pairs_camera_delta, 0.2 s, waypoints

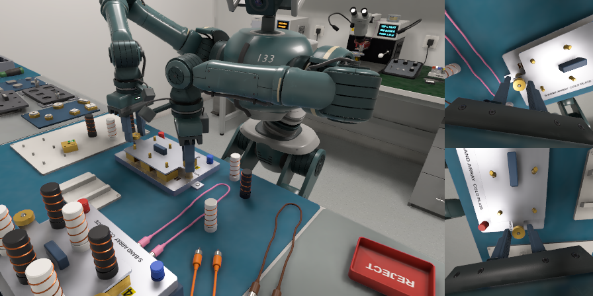R -232 -37 813, -3 87 49, -52 40 -75, 34. L -78 32 699, -3 87 49, -23 -48 84, 34. Base. Camera 430, 3 -87 -49

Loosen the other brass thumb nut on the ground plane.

R: position x=+0 y=+0 z=+0 rotation rx=-0.3 ry=+9.0 rz=+5.0 | L: position x=+0 y=+0 z=+0 rotation rx=-0.5 ry=+8.7 rz=+4.8 | base forward=+0 left=+0 turn_left=+0.0
